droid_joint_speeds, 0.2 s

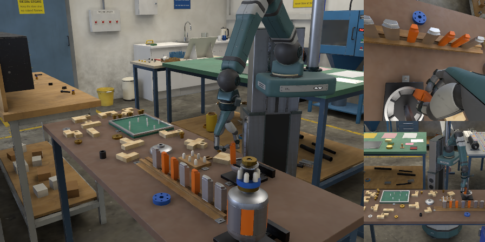R joints 45 41 108 31 57, 414 -299 125, 12 59 -80, -16 -78 -60, 11, tips 16 47 122, 23 71 98, 5 74 104. Torso joints 732. Base. Camera 1526 -569 569, -95 7 -29, 8 100 -2

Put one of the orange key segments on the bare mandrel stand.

[0.00, 0.00, 0.00, 0.00, 0.00, 0.91, -0.005, -0.110, 0.048, 0.001, 0.005, -0.001, -0.001, 0.006, -0.001, 0.000, 0.000, 0.000, 0.00]
